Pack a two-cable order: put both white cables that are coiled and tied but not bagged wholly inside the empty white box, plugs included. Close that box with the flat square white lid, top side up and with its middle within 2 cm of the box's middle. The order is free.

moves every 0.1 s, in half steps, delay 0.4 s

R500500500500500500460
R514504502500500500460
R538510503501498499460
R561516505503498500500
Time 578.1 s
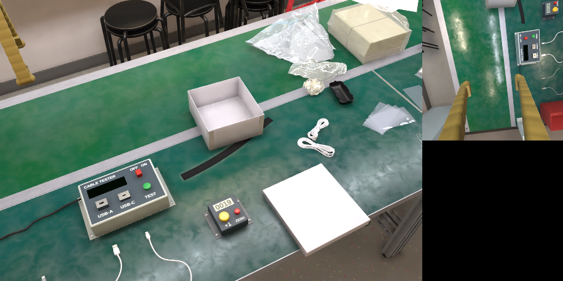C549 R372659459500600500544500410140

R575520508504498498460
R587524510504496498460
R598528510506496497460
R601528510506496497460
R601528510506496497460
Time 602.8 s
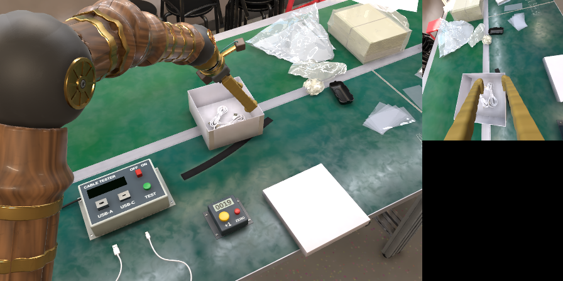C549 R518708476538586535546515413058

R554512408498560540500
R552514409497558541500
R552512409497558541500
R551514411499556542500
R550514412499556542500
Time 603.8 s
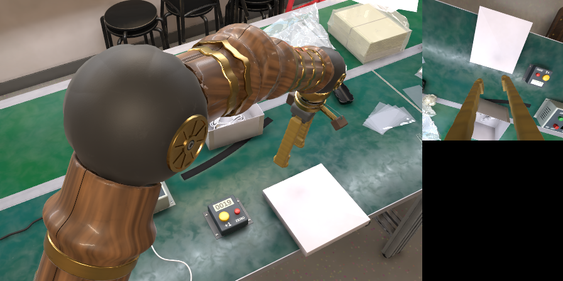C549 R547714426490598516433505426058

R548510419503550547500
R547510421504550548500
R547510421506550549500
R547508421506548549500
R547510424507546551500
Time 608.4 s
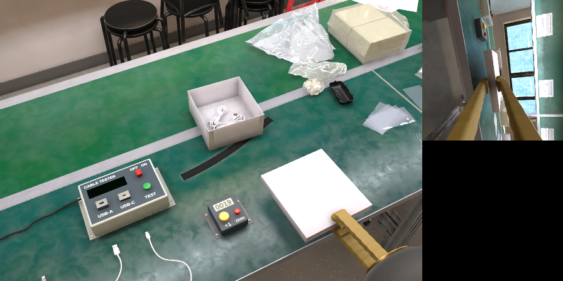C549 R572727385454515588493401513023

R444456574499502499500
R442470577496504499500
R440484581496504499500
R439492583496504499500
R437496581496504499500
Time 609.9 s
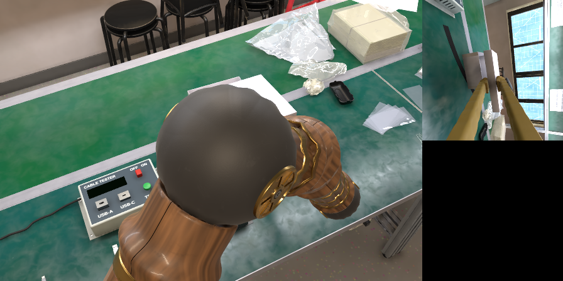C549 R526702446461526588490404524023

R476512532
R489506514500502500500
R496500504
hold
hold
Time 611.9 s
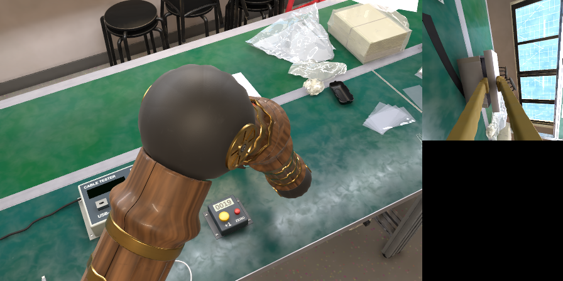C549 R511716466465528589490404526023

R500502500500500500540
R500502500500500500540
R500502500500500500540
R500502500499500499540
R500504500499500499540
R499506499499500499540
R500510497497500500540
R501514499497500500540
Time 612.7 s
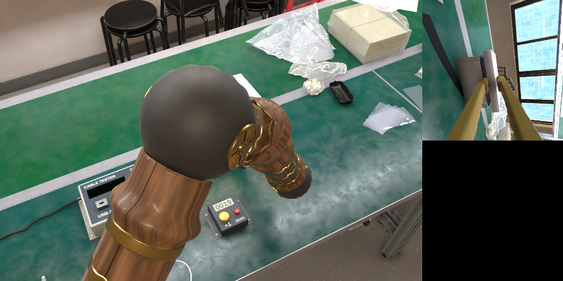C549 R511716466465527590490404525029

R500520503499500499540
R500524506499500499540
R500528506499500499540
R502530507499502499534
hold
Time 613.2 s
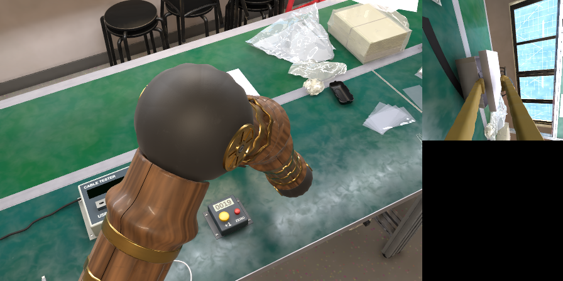C549 R511713465465527589490404526054

hold
R504502487
R509504473500498500500
R517494456
R524482443
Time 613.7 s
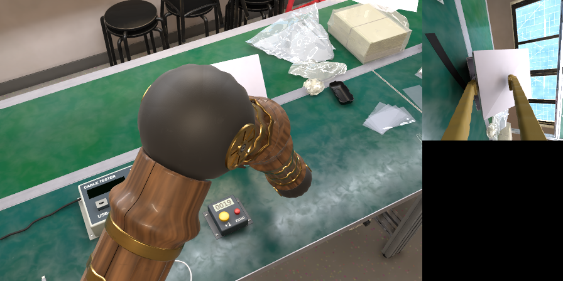C549 R511716466465529589490404527100

R525466436
R525450436
R525444438
R521446446
R516460457
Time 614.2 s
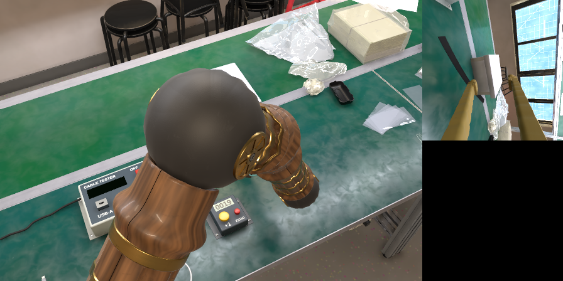C549 R515715456465528589490404527100

R512474470
R507484484
hold
hold
R491496519500492492500
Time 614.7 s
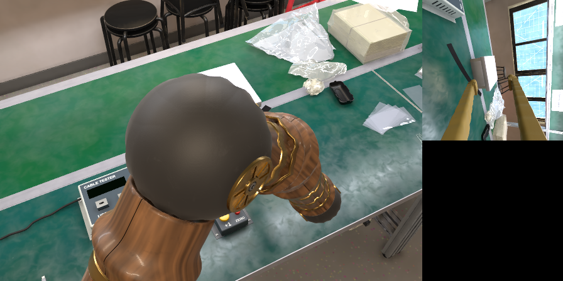C549 R521702441465529589490404527100

R483492539498482484500
R472490562496472475500
R466486580498466468500
R460486592497462462500
R459488593499462458500
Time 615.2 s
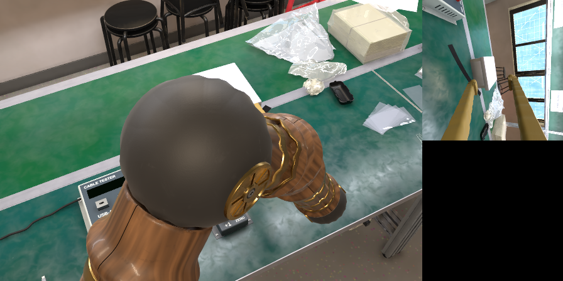C549 R521700441463529588487404526100

R461494595499464458500
R462500596499466458500
R462504596500468459500
R462510596502472460500
R463512597502474460500
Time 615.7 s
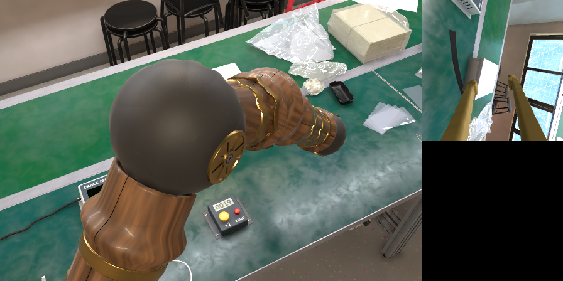C549 R511697462449546572450415519100

R463514597503474459500
R465514596504474460500
R465516596504476460500
R465516599504478460500
R463516597507478460500
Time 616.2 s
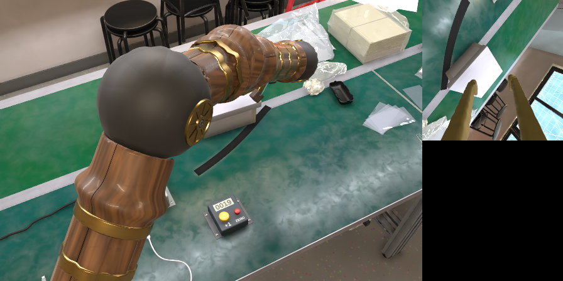C549 R501699489451567556419442498100

R465518596507480460500
R466522594507482463500
R469538586506486470500
R474550572505490480500
R480546550502494489500
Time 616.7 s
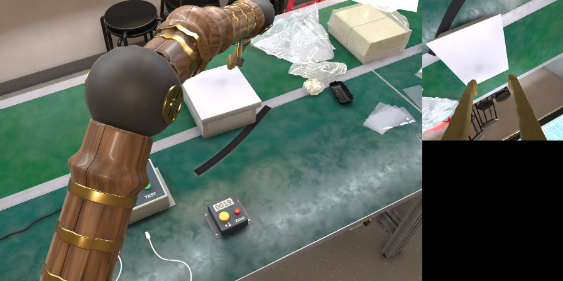C549 R491704516467582547406476475100

R490536529503498494500
R495520511
hold
R501500499501500501500
R501500499
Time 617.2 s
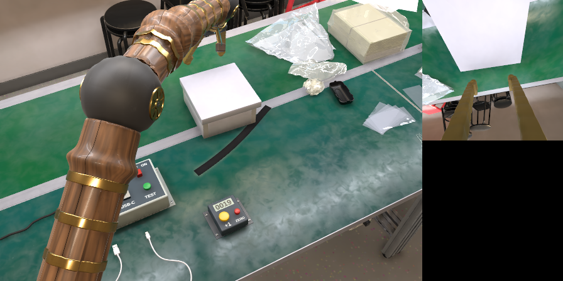C549 R484714537481587545408499462100

hold
R499502499
R500512497
R500524494
R501536493
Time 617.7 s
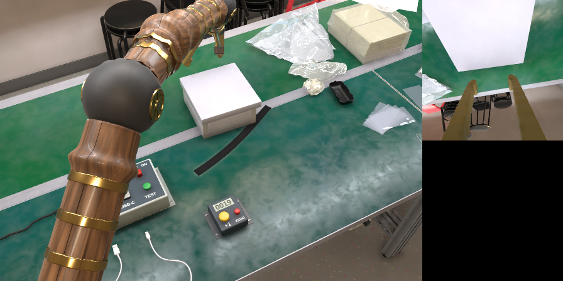C549 R483716539481587546408500462100

R501538490
R504528481
R506514476
R508504474
R506500473
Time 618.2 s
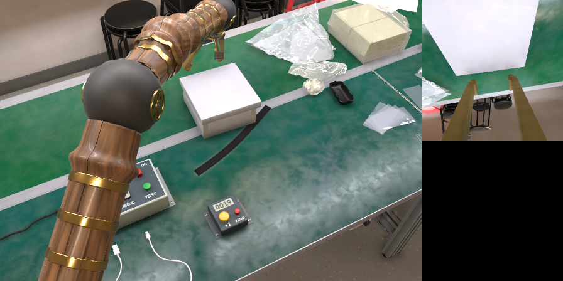C549 R483721538481586546408500462100

R508498471
R508498471
R508500471
R509500473
R509500476
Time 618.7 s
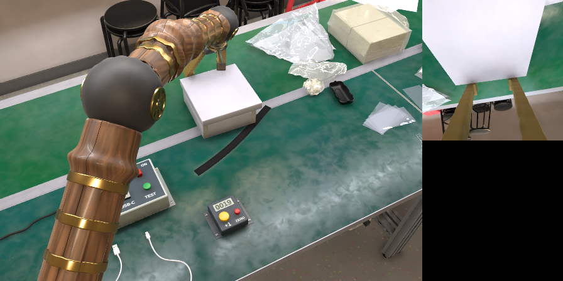C549 R485726531481586547408501462100

R506496479
R501484493
R496466507
R496444510
R499426507
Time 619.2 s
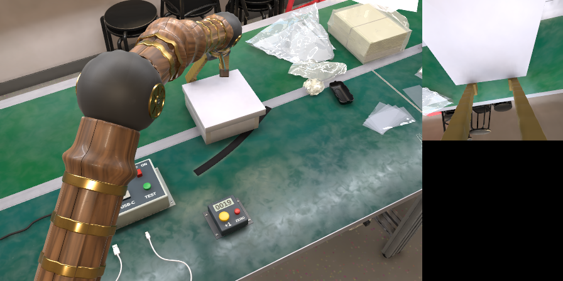C549 R487726524481586547408501462100

R500418500
R501418496
R503434494
R501456496
R501480499
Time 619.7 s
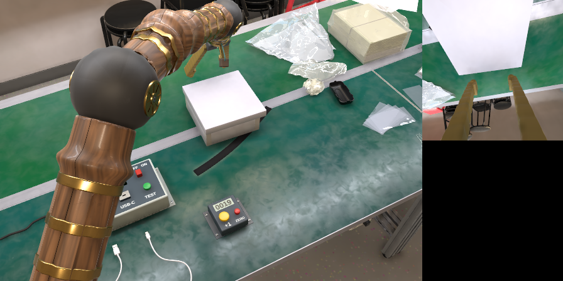C549 R487714524481586547408501462100

hold
hold
hold
hold
hold
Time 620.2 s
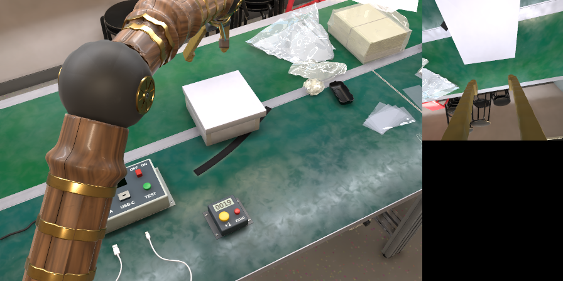C549 R487699524481587547408501462100

hold
hold
hold
hold
hold
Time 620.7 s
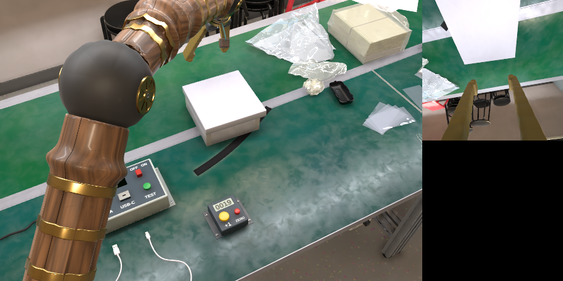C549 R487699524481587546408500462100

hold
hold
hold
hold
hold
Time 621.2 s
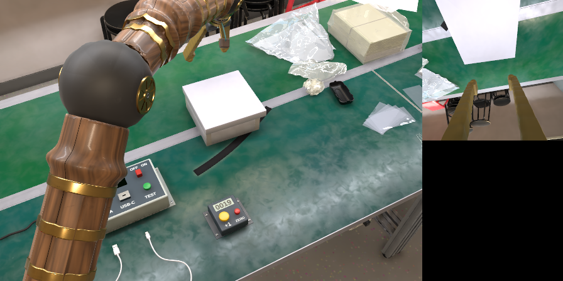C549 R487700524481587546408500462100

done
